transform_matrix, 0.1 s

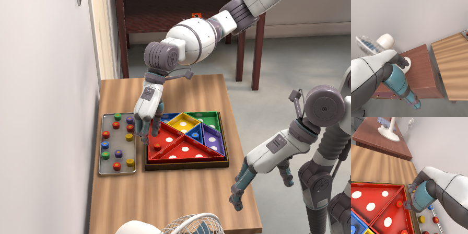R 684 -173 77, 3 5 -100, 80 60 5, 16, tips 21 32 153, 23 84 155, 8 54 92. L 590 317 248, 0 0 -100, -100 0 0, 119, tips 21 13 152, 30 -130 154, 6 -130 154. Base. Camera 1117 1041 1132, -31 -73 -61, -91 40 -1
right matrix: -0.605 0.795 0.030 0.684 0.796 0.604 0.049 -0.173 0.021 0.054 -0.998 0.077; gripper: 0.016; thumb: 0.021 0.032 0.153; index: 0.023 0.084 0.155; middle: 0.008 0.054 0.092
left matrix: 0.000 -1.000 0.000 0.590 -1.000 0.000 0.001 0.317 -0.001 0.000 -1.000 0.248; gripper: 0.119; thumb: 0.021 0.013 0.152; index: 0.030 -0.130 0.154; middle: 0.006 -0.130 0.154
base: 0.000 0.000 0.000

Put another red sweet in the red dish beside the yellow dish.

right matrix: -0.533 0.846 0.015 0.731 0.844 0.530 0.085 -0.167 0.064 0.058 -0.996 0.080; gripper: 0.017
left matrix: 0.000 -1.000 0.000 0.590 -1.000 0.000 0.000 0.317 0.000 0.000 -1.000 0.247
